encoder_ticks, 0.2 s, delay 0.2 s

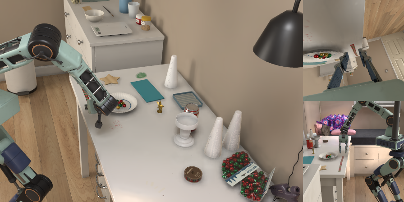R joints -13 56 21 100 43 55 38, 300 400 49, -59 57 -57, -70 -72 0, 40. Torso joints 268. Camera 1040 -737 995, -31 77 -56, 91 41 6
1900,2688,2284,3184,2539,2677,2478,40,268

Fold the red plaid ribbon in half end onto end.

1890,2720,2289,3182,2547,2646,2461,32,268
